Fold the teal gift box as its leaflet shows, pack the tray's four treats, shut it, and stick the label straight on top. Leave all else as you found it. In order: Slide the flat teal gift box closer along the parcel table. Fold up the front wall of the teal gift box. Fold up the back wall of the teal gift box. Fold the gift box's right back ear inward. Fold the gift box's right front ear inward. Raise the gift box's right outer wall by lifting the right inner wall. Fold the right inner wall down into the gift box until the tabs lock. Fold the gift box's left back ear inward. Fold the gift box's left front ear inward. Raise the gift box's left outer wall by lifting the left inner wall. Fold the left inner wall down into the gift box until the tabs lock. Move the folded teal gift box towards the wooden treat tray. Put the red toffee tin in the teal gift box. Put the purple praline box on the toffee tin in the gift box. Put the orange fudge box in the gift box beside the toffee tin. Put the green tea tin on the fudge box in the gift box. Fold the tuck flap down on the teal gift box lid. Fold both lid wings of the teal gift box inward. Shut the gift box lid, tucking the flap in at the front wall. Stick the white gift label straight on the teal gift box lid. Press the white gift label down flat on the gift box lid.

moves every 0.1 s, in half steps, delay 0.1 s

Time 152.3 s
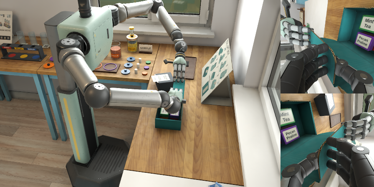C537 R540725544518544588507410543000t500489645i523508648m500506646r477504644e451664468 L548724579486544411509590543000t500512645i523493648m500495647r477496644e521658703

R498502500495494495500 L498504500504506493500
R496484501504516542500 L498486500514482540500
R496476501507528566500 L498478500517470564500
R500474500508532570500i500482491r500488496e505494505 L502476501518468568500e501496496
R504476499510534570500e507496504 L504476501518466568500i500519491m500518491r500511495e503492497
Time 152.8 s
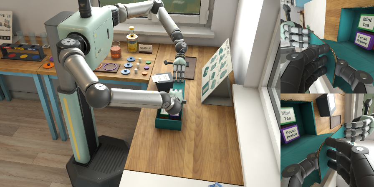C537 R540725544516544588515410542000t500489645i523505646m500506646r477506646e452664468 L548724579484544411501590544000t500512645i523495646m500495647r477494646e521659703

R506478499509532564500t500525486i500488495m500487495r500489496 L506478499517468562500t500476487i500514494m500514494r500509496e505494495
R504486499503520540500t500509496i500496499m500496498r500496498 L504486499511478538500t500491496i500504498m500505498r500503498
R500492500t500499500i500501501m500501500r500499499 Lt500501500i500499501m500499500r500499500
Ri500502501r500500499 Li500498501
Rt500500499i500503501m500502500r500501499 Lt500500499i500497501m500498500r500499500
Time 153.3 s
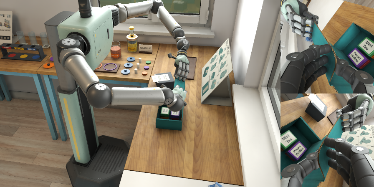C537 R542721544515544588559424528002t500486646i523504645m500506646r477507647e453664469 L550720579484544412454575546002t500514646i523496645m500494647r477493646e520658704

R496498501498502500500t500500499r500502499 Lt500500499m500498500r500498500
Rt500498499i500504500m500504500r500504500 Lt500502499i500496500m500496500r500497500
Rt500494499i500510500m500509500r500508500 Lt500506499i500490500m500491500r500492500
Rt500490499i500515500m500512500r500511500 Lt500510500i500484501m500488500r500489501
Rt500493500i500511500r500509500 Lt500507500i500488501
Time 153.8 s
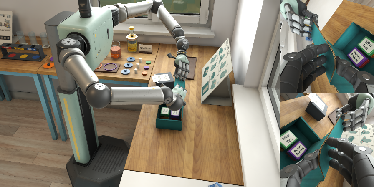C537 R541721544516545588560425528008t500484645i523509646m500510646r477511646e452664469 L550720579484545412454575547008t500516645i523491646m500490647r477490646e520658704

Rt500497500 Lt500503500i500494501
Lr500497500
Lt500499500
hold
Ri500500501
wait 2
Ri500499500
